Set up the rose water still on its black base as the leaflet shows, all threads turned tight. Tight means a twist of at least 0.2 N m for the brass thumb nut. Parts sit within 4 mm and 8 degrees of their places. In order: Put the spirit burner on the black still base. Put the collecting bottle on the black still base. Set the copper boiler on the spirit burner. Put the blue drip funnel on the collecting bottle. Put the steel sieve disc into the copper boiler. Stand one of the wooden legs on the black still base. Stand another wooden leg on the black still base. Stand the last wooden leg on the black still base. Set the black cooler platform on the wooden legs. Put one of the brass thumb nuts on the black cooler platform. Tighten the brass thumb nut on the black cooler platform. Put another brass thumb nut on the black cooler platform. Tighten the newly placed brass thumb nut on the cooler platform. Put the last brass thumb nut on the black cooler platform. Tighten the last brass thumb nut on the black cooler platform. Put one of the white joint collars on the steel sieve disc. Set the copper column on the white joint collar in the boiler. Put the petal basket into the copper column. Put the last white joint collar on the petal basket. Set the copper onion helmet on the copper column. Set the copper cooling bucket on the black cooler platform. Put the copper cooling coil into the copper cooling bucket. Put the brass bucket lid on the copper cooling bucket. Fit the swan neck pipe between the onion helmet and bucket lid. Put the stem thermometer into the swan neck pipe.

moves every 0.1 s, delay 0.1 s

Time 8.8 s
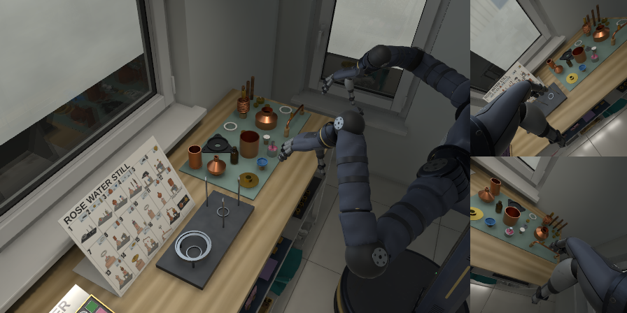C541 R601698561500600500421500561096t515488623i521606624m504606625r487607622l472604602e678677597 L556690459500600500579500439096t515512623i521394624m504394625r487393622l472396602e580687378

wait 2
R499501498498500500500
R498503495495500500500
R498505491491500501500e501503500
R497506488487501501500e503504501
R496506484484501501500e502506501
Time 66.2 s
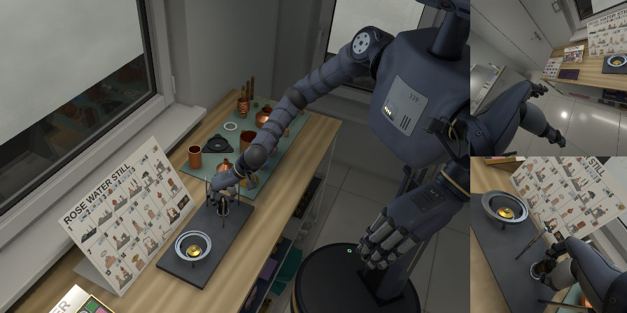C541 R495749473500600499400500497026t515524624i524566626m506565625r490543556l478542551e559690545 L573637353500600500594500534096t515512623i521394624m504394625r487393622l472396602e653635329

Rt500498500i500503500m500503500
Rt500497500i500504500m500504500
Rt500493500i500508500m500508500r500499502l500499501
Rt500486500i500515500m500516500r500497503l501497503
Rt500486500i500515500m500516500r500498506l501498505
Rr500499504
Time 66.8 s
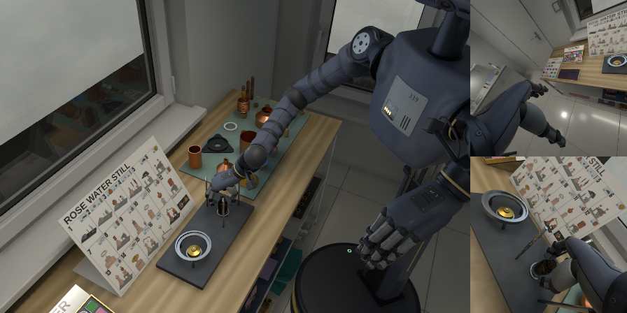C541 R495749473500600499400500497051t515514624i524580626m506580626r490540558l479540553e559690545 L573637353500600500594500534096t515512623i521394624m504394625r487393622l472396602e653635329

Rr500500503l500500502
Rr500500502l500500503
Rr500500502
Rr500500502l500500503
Rr500500502
R501495501r500500502
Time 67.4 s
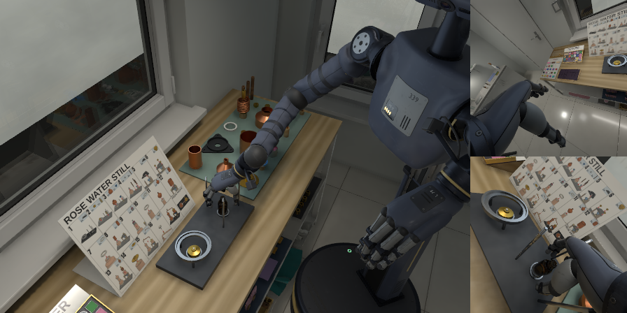C541 R495749473500600499400500497065t515507624i524586626m506586625r490540564l478539559e559690545 L573637353500600500594500534096t515512623i521394624m504394625r487393622l472396602e653635329

R501487501500501500500
R500475501500502500500
R500462501500503500500e490490505
R501454503500505500500e488488505
R501450506501506500500
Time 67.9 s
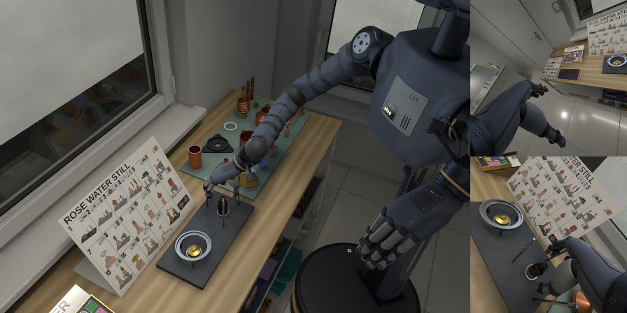C541 R496736474500600499400500500065t515507624i524586626m506586625r490540566l478539559e556686548 L573637353500600500594500534096t515512623i521394624m504394625r487393622l472396602e653635329

R502449509500507500500
R503450513500508499500
R505452519501509499500
R506456526501510500500e494485513
R508465535500511500500
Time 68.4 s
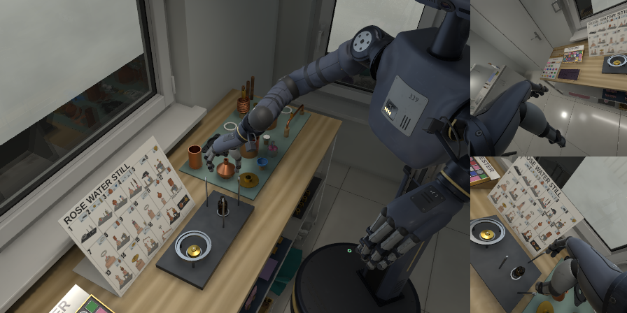C541 R498709481499600499401500515065t515507624i524586626m506586625r490540566l478539559e552680552 L573637353500600500594500534096t515512623i521394624m504394625r487393622l472396602e653635329

R510475543500511499500
R512485548500512499500
R512493551500513500500
R511498552501513500500
R511499551501513499500
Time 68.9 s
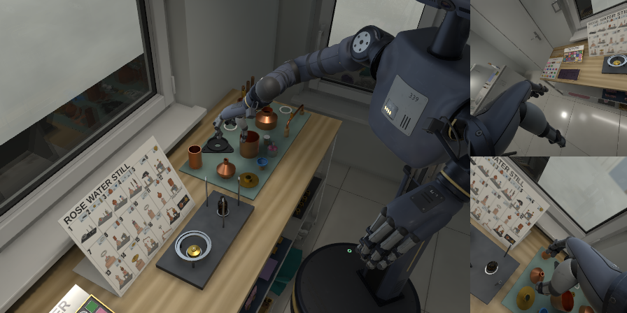C541 R504699506499600499407499538065t515507624i524586626m506586625r490540566l478539559e561672570 L573637353500600500594500534096t515512623i521394624m504394625r487393622l472396602e653635329

R511500551500514499500e523472537
R510502552500515500500e524465537
R510503551501515500500
R510504548501514499500
R508504544500513499500e511433524
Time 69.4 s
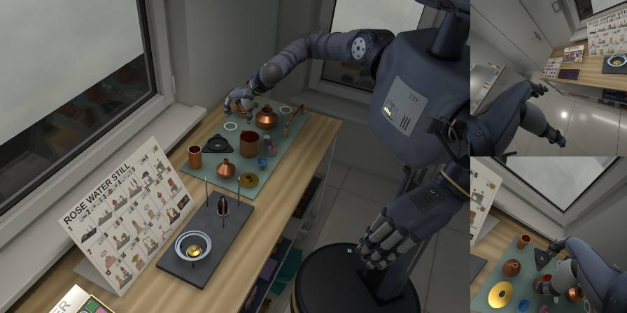C541 R510700534499600500421500561065t515507624i524586626m506586625r490540566l478539559e574652589 L573637353500600500594500534096t515512623i521394624m504394625r487393622l472396602e653636329

R506503534500510500500e496414513
R505502526500508500500e487414499
R505502525500508500500 Le501499500
R507503528500508499500
R511502540500512500500
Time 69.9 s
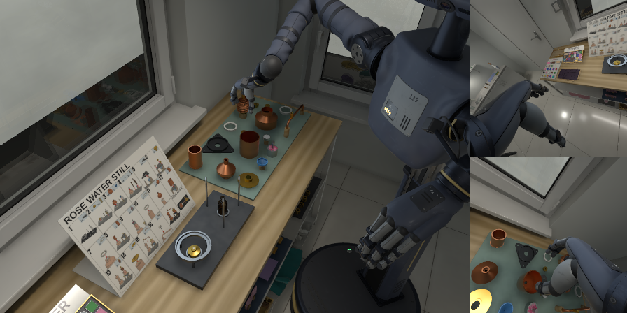C541 R513702552500600499433500574065t515507624i524586626m506587625r490540566l478539559e571612591 L573637352500600500594500534096t515512623i521394624m504394625r487393622l472396602e653635329

R516503549501515500500
R520502550501515500500
R521501548500514500500
R523501546500514500500
R525501545500514499500
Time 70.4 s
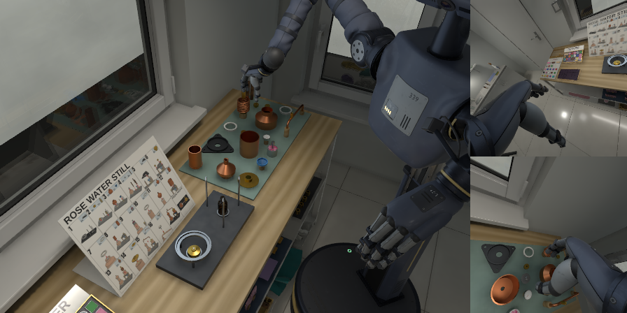C541 R523703578499600499455500589065t515507624i524586626m506587625r490540566l478539559e577593587 L573637353500600500594500534096t515512623i521394624m504394625r487393622l472396602e654635329

R527504545501514499500e507484494
R526510542501513500500
R524521538500512500500
R520532532500512499500
R515541525501511499500
